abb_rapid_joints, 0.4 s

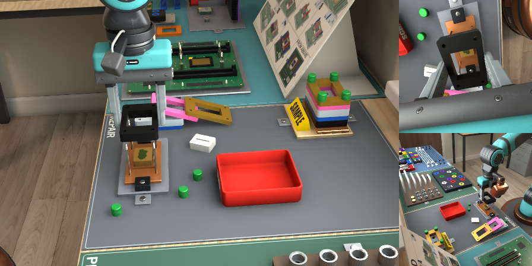R joints -31 -4 116 0 68 -84, 513 267 97, -1 0 -100, -91 -42 1, 57. Camera 851 -328 506, -31 78 -55, 94 35 -3
MoveAbsJ [-30.5,-4.4,116.5,0.0,68.2,-84.0], vmax, fine, tool0;
g_MoveTo 57.1;

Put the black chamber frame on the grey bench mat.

MoveAbsJ [-31.6,2.7,108.5,0.0,68.9,-82.7], vmax, fine, tool0;
g_MoveTo 47.1;
